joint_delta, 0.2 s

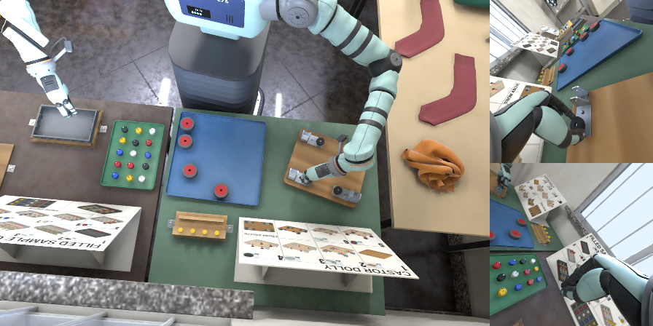R joints 47 104 -43 124 105 -35 13, 470 -299 219, 14 10 -98, 81 57 17, 0, tips 12 34 104, 18 42 105, 4 41 105. L joints 13 71 -10 95 120 -72 -37, 439 401 41, 0 1 -100, -51 86 1, 11, tips 14 -24 104, 13 -58 105, 6 -37 55. Torso joints 209. Base. Camera 794 206 1065, -33 -2 -94, -22 97 6

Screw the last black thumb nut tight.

R499501500500501502498500t500504499i500497499m500499500 L622470430386650261320489t500495499i501506499m500500500 B500500500
